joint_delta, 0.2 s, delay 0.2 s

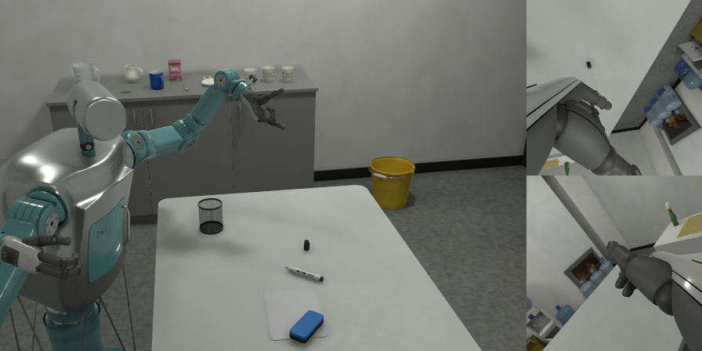R joints 10 51 82 130 -86 90 -97, 374 -444 1118, 65 72 -24, 73 -68 -5, 0, tips 64 95 80, 23 81 105, 5 84 111. L joints 47 73 19 102 -87 79 7, 562 469 1141, 96 -23 16, -10 26 96, 72, tips 15 12 123, 16 -105 124, 6 -44 75. Torso joints 155. Camera 1001 -1319 1724, -25 88 -40, 96 27 -1

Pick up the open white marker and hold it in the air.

R500498499500499499498500t500501500i500500500m500500500 L638351262393551442786499t500500500i500500500m500500500 T501
